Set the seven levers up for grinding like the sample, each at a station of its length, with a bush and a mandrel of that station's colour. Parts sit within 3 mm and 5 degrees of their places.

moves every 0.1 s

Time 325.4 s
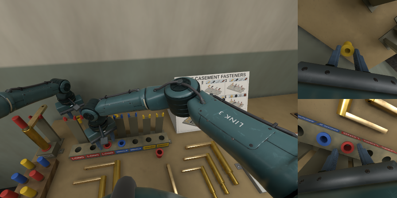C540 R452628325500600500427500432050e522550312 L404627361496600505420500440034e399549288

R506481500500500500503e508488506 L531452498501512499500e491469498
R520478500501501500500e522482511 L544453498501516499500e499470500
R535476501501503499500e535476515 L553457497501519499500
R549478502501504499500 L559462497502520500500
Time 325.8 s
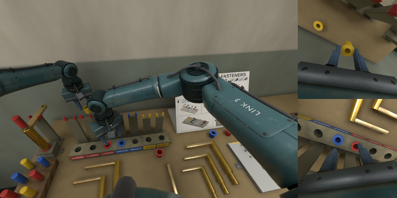C540 R463618325501600502425502434053e531541316 L424606360499600508407502462034e397536287

R559482502501505499500 L561466496502521500500
R564485504502507499500e560479508 L563468494502523500500e518481509
R565489505502507499500e559481502 L563471492502524500500e521481510
R565491506501507499500e559485497 L562474490502526500500
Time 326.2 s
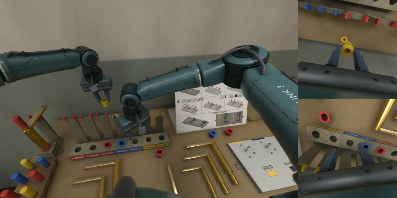C540 R490612327502600505419504442053e556533320 L451593358502599511400503496034e405528291

R566493508501508498500e559489492 L562477487502528501500
R566496511501510498500e559491487 L563482483502528501500
R565498513501510499500 L563489479501526501500
R564499515501510500500 L563499475499521502500
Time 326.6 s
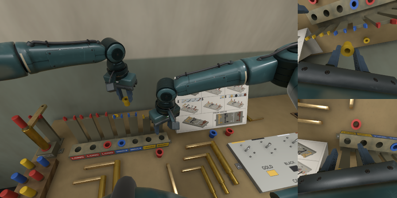C540 R518610332504600506412506454053e582529315 L478586350505599512407501536034e416524295

R563501516500511500500 L563508473498515502500
R564503516500511501500e547502473 L561518474497507501500e543505511
R564504515499510501500 L557526475497501501500
R564505513498510501500 L550538478498499501500
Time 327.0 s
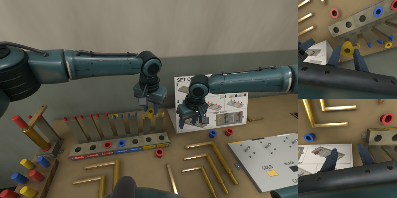C540 R546611339502600505405504468053e604531303 L504596338503600507410500545034e434526300

R564506511498509501500 L541548482498498501500
R564508508498508501500e531508468 L527552488e529529503
R563510507498508501500e525507470 L514549494e518527502
R555513505498507501500e518508477 L505537498500499499500e509519499
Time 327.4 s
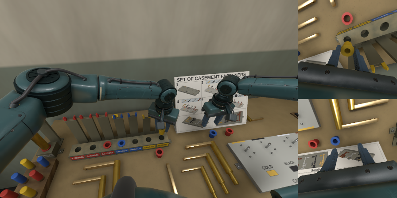C540 R573615342500600501402500480053e618535289 L515617333502600505410500543034e447538301

R544517503498505500500e511508485 L501523500
R527519502499503500500e505506493 L500511500
R512518501500502500500
R503513500
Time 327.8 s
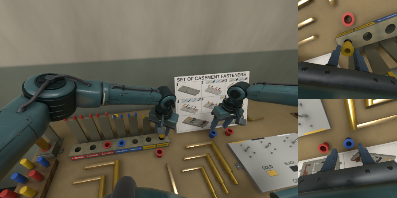C540 R583623343500600500401499485053e621537285 L515621333503600505409500542034e448541301

R500509500
R500505500
hold
hold
R499500500
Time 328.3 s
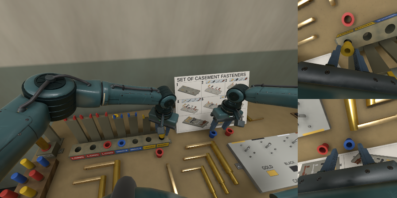C540 R583625343500600500401500485053e620538285 L515621333503600505409500542034e448541301

hold
R498502501 L500503501
R497506503 L500506502500500501500
R497513503e497508506 L500508501
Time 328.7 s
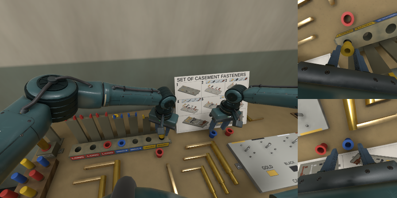C540 R582626344500600500401500485053e620538286 L515622334502600505409500542034e449542301

R498519502501499500500 L500508501
R499520501 L500510500
R499516501500500500460 L500511500
R500510501500500500460 L500508500
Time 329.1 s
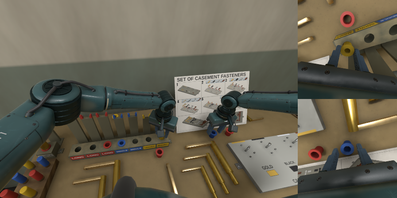C540 R582633344500600500401500484048e618542289 L515626334502600505409499542034e450545301

R500504500500500500460
R500501500500500500461
hold
hold
L499505500
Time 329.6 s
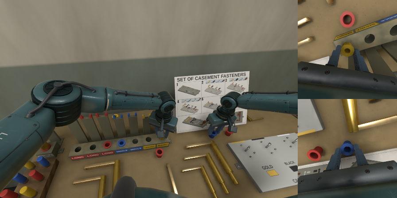C540 R582634344500600500401500484034e618542289 L515627334502600505409500542034e450545301

L499511500
L500513500
L500512500500500500510
L500512500500500500505
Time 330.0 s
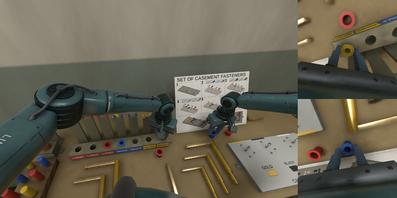C540 R582634345500600500401500484034e618542290 L515630334502600506409500542036e450548301

hold
L500502501500500500500
hold
hold
